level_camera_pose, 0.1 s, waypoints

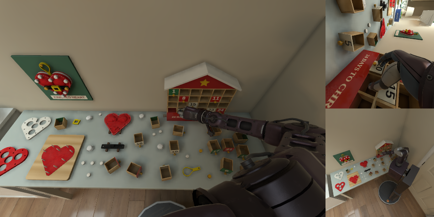R 131 624 465, 1 63 78, -100 0 2, 61, tips 13 3 105, 20 76 105, 5 76 105, -8 33 56, -18 32 50. Base. Head -26 52. Camera 1521, 0 79 62, 100 0 0
R533656366501563578400500502061t500500500i500500500m500500500r500500500l500500500 B500500500 E500500

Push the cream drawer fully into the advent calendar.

R533656369501563578400500502062i500501500m500501500l500501499 E501500
